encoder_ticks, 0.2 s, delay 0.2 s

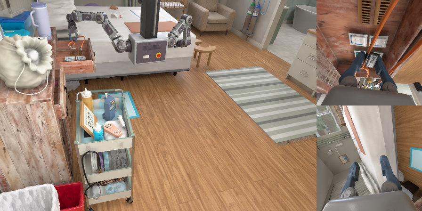R joints 158 41 -70 137 -72 24 10, 315 -455 875, 90 -17 -40, -40 8 -91, 48. L joints 146 21 -51 67 -20 -81 -51, 321 550 986, -20 5 -98, -30 -96 1, 20. Torso joints 344. Base. Camera -1618 722 1736, 70 -38 -60, -42 -90 9
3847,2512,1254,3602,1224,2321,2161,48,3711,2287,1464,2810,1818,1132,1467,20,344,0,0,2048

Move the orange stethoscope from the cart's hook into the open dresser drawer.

3847,2512,1255,3602,1225,2323,2162,48,3627,2425,1462,2710,1852,1170,1475,1,344,0,0,2048
